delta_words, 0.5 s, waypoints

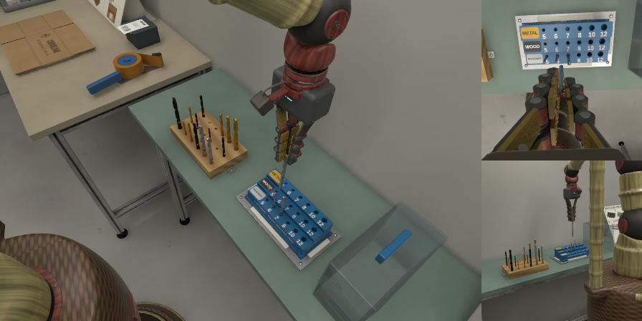R 92 456 393, -1 100 0, 60 1 -80, 6. Camera 1576, -1 77 64, 100 1 0

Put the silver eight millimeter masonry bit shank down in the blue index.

R right 24 down 43 near 33 tipaway 0 close 6
